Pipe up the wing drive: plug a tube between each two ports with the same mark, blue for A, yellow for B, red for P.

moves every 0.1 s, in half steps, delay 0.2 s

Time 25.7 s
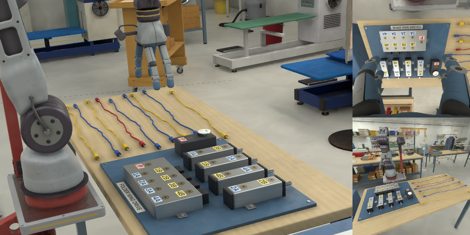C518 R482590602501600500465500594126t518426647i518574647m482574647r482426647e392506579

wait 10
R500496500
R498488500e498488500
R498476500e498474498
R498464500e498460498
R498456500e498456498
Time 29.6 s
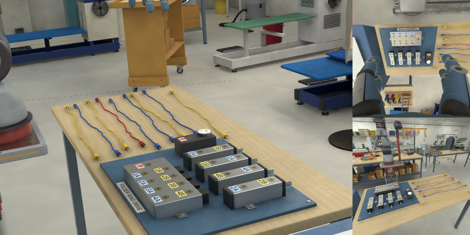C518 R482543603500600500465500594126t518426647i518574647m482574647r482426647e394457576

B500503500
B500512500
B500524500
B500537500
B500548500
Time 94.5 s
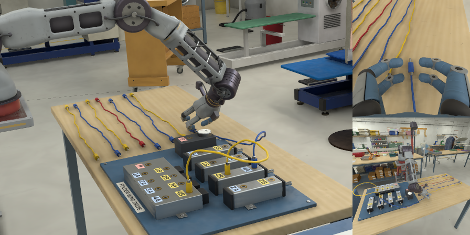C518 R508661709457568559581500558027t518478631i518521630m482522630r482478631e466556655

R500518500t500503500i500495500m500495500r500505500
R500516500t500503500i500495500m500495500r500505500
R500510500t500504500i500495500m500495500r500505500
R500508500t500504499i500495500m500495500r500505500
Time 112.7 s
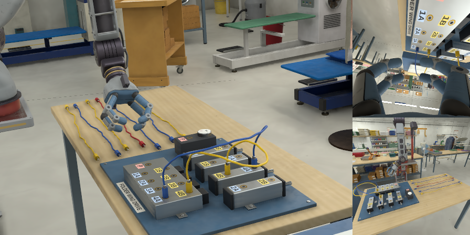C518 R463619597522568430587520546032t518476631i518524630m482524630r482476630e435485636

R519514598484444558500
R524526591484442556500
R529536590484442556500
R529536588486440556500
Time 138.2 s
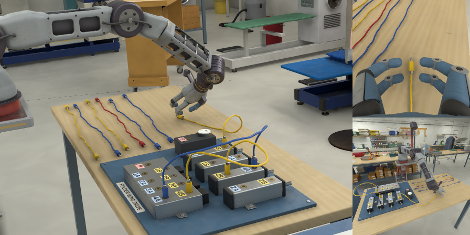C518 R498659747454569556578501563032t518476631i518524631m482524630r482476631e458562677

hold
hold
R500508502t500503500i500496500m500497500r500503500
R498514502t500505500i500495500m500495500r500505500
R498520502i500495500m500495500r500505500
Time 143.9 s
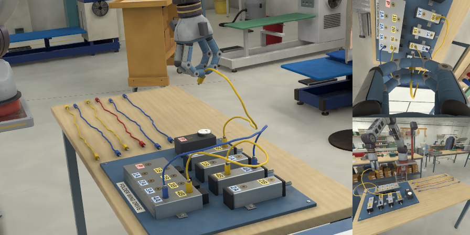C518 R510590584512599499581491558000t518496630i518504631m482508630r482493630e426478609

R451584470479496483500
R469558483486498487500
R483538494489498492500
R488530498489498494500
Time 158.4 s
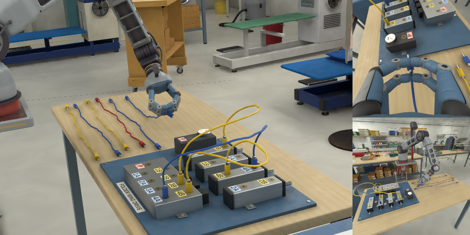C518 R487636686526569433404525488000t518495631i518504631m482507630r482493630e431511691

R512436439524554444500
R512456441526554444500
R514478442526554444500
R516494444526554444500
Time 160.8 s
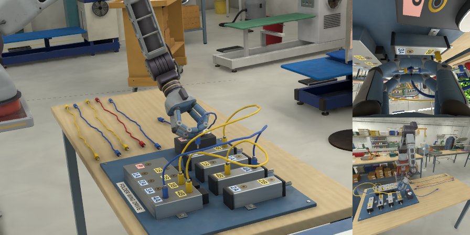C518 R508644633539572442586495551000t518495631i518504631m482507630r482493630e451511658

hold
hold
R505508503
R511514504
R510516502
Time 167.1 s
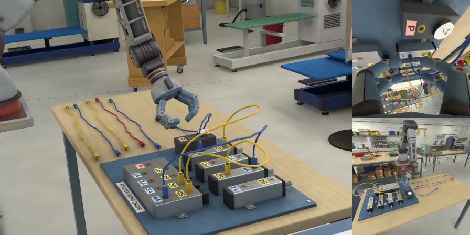C518 R498635646543578455585481549032t518476631i518524630m482530631r482475630e442499660

R449458581509502518500
R468486577515504528500
R483506572517504534500
R489512573519502537500
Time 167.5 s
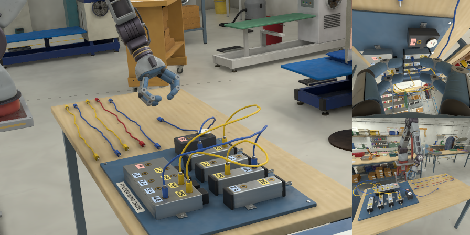C518 R486624662536583458587486548032t518476631i518524630m482525631r482476630e427487667

R493514576525502536500
R495514583532502535500
R498514587536502536500
R499512594537500536500
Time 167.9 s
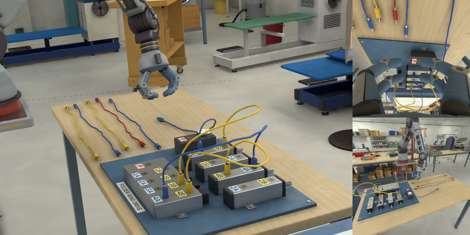C518 R482626678514595471589501545032t518476631i518524630m482524631r482476630e428488668

R499508602544500536500
R498506610548502534500
R499508614554502534500
R501516616555502530500
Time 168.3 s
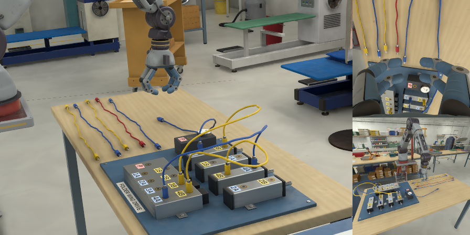C518 R481628699489599498588510547032t518476631i518524630m482524631r482476630e433493669

R501534606552502525500
R500552592547502520500
R501566574542502515500
R502570562534502511500
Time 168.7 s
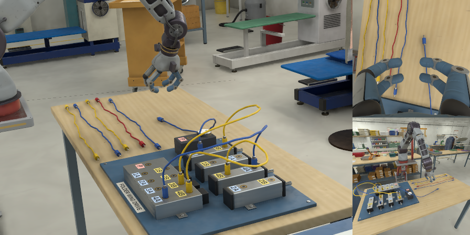C518 R480632723471590532586510550032t518476631i518524630m482524631r482476630e441504671

R502572551529504508500
R499572543525504507500
R501568537523504507500
R499562533519502506500
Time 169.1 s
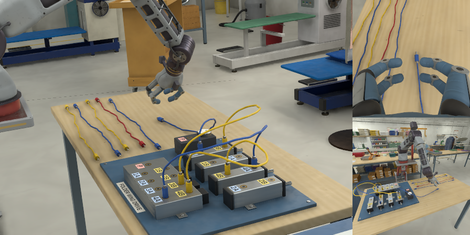C518 R480645736465578552586504550032t518476631i518524630m482524631r482476630e449521675

R499548526516502503500
R498534518510502502500
R500518510506502501500
R501508504
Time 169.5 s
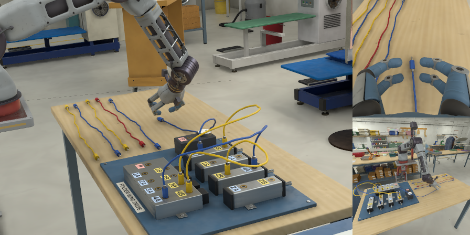C518 R480657743463569562587501550032t518476631i518524630m482524631r482476630e454537678

hold
hold
hold
R497512505500496498500t500502500i500497500m500497500r500503500
R494526509500492498500t500504500i500495500m500495500r500505500
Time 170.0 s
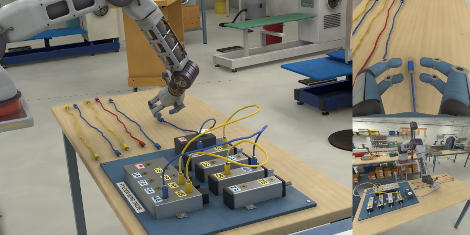C518 R480658744464568563587501549032t518476631i518524630m482524631r482476630e454538678

R494530509m500495500r500505500
R497524504t500504500i500495500m500495500r500505500
R500518500i500495500m500495500r500505500
R500518500t500503500i500495500m500495500r500505500
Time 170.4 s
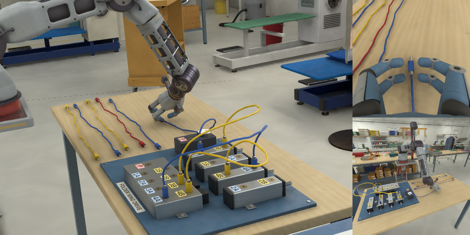C518 R479663745462569562585500552024t518479631i518520630m482520631r482480630e454542679

R500514500t500503500i500495500m500495500r500505500
R500510500t500504500i500495500m500495500r500505500
Rt500504500i500495500m500495500r500505500
Rt500504499i500495500m500495500r500505500
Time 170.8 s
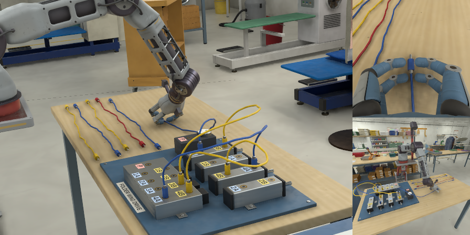C518 R479666745462568562585500552014t518483631i518514631m482514631r482486630e455546680

Rt500504499i500495500m500495500r500505500
Rt500504500i500495500m500495500r500505500
Rt500504500i500495500m500495500r500505500
Rt500504500i500495500m500495500r500506500
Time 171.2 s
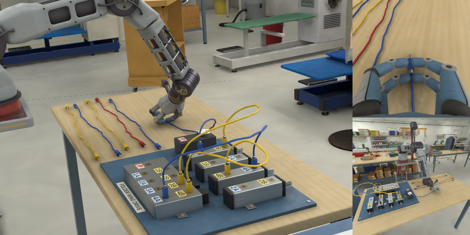C518 R479666745462569562585500552003t518488630i518508631m482509631r482491631e455546679

Rt500504500i500495500m500499499r500501499
Rt500505500i500495500m500499499r500501499
hold
R500492500t500506499
R498476500t500507499
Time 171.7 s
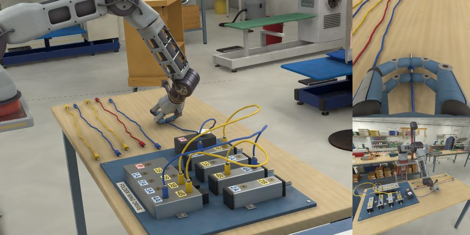C518 R479666745462569562585500552000t518492632i518505633m482509631r482491631e455546679

R500448500t500507498i500495497
R502426492t500508493i500485490m500489493r500511493
R509408465496500497500t500516485i500473477m500476482r500524482
R514404433495500497500t500523477i500464463m500468470r500532470
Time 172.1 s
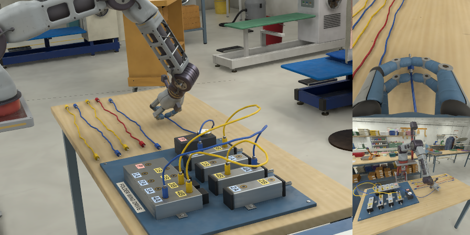C518 R479659745462569562585500552000t518495633i518506634m482509631r482491631e454541679

R521404408493500496500t500525475i500463459m500466466r500534466
R523410399491500496500t500525476i500463460m500466467r500534467
R524412395489500494500i500463461m500466468
R522414392489500494500r500534468
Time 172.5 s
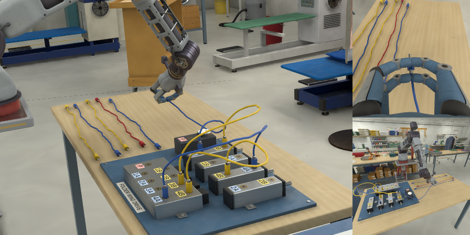C518 R483637728465573559586500551000t518496631i518504632m482507630r482493630e451517667

R525414391489500496500
R525414391489502496500
R526416393489500494500
R524414393491500494500
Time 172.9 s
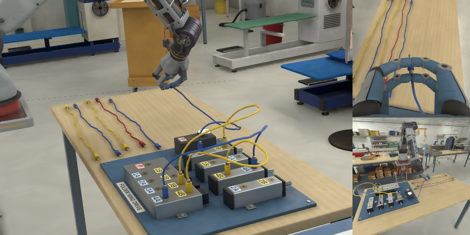C518 R488620705469578554586500551000t518496631i518504632m482507630r482493630e446501653

R524416393491500496500
R524414393489502496500
R526418393489500494500
R527420389489500494500
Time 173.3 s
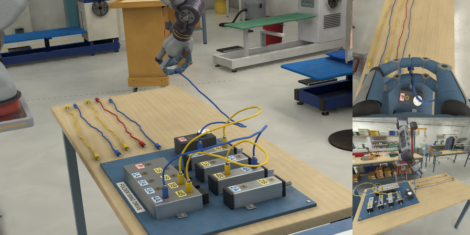C518 R492605686472582550587499550000t518496631i518504632m482507630r482493630e441491644

R525424387489500494500
R525426387489502494500
R526430385489502494500
R528434381489502494500
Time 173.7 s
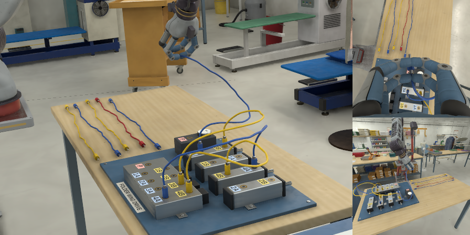C518 R497588663477587543587499550000t518496631i518504632m482507630r482493630e433483633

R529436379489500494500
R529440379489500494500
R529444379487502493500
R527444377487502493500
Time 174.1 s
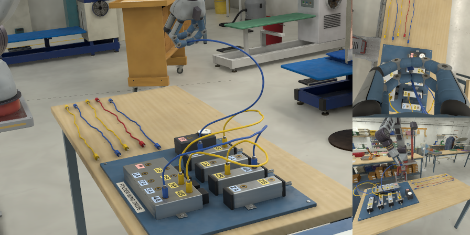C518 R503575638481591537587498549000t518496631i518504632m482507630r482493630e429479623

R527444377489502494500
R527448377487502493500
R515470377484500490500
R498500379480500486500
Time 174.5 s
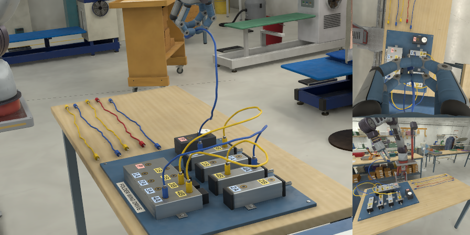C518 R509563612486594530588498547000t518496631i518504632m482507630r482493630e428479615

R473546401475498483500
R452582427473498482500
R439606447471496482500
R435614450471496482500
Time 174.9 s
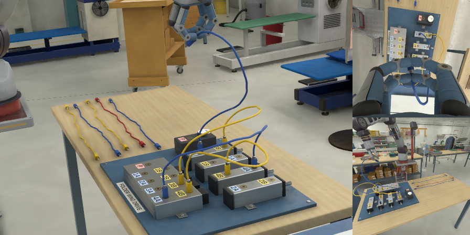C518 R507567589496599516588496548000t518496631i518504632m482507630r482493630e425478608

R436616454471496482500
R436616454471498482500
R436616454469498481500
R441610459471498482500
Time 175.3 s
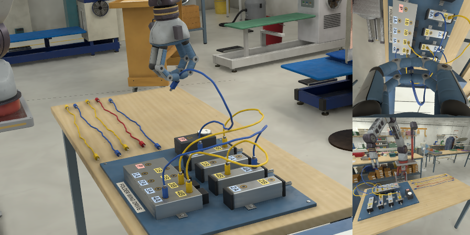C518 R494590578508600496586495551000t518496631i518504632m482507630r482493630e417473608

R458584475479498485500
R474556488484498490500
R487536495487498493500
R488532498489498494500
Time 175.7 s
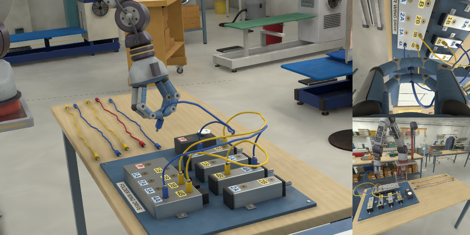C518 R484609570519596480584494553000t518496631i518504632m482507630r482493630e418474606

R490530498491500494500
R490528498491500494500
R492524498491500494500
R493524503491498494500
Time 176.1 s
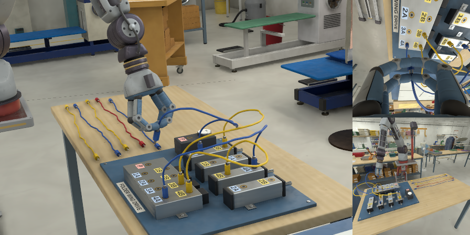C518 R482616570523593473584495554000t518496631i518504632m482507630r482493630e421476605

R495526503491498496500
R495530505489500494500
R495530505487500491500
R494532509487498491500
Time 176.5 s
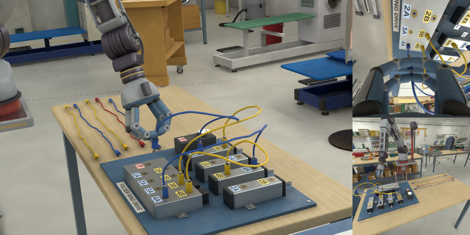C518 R480622570527591467583496556000t518496631i518504632m482507630r482493630e425479605

R496536509486498491500
R494554517480498490500
R494568521475498485500
R493572525473498482500
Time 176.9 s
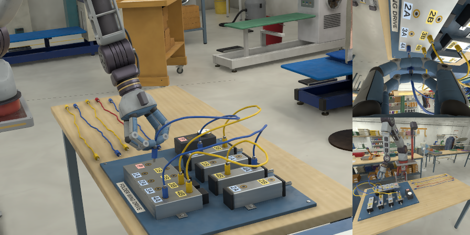C518 R479629572532585459582496557000t518496631i518504632m482507630r482493630e431484606

R493564523475498485500
R494550519480498488500
R496534511486500491500
R497518504
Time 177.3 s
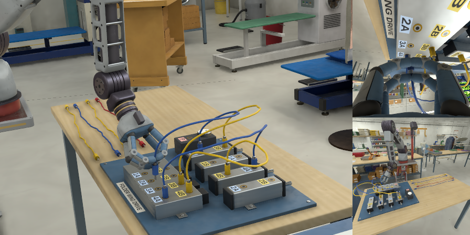C518 R478644577542572444581498559000t518496631i518504632m482507630r482493630e450504612

R500506502496500499500
hold
hold
hold
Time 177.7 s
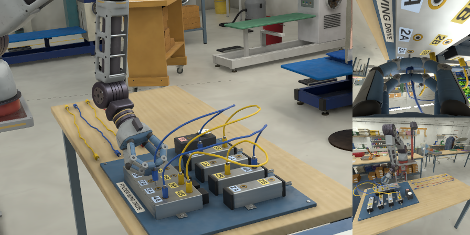C518 R478646577543569442581499559000t518496631i518504632m482507630r482493630e453508613

hold
hold
hold
hold
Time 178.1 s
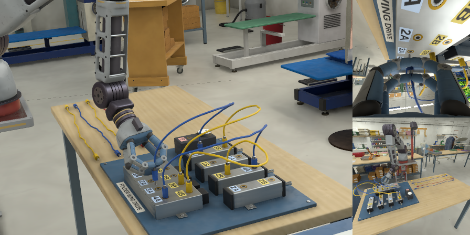C518 R478646577543569442581499559000t518496631i518504632m482507630r482493630e453508614

hold
hold
hold
hold
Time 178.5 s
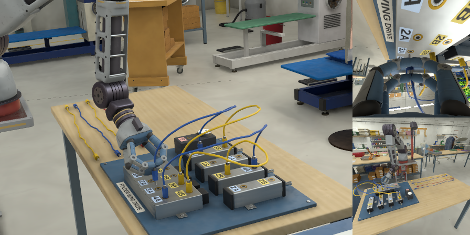C518 R478646577543569442581499559000t518496631i518504632m482507630r482493630e453508613

hold
hold
R504508499
R508516500
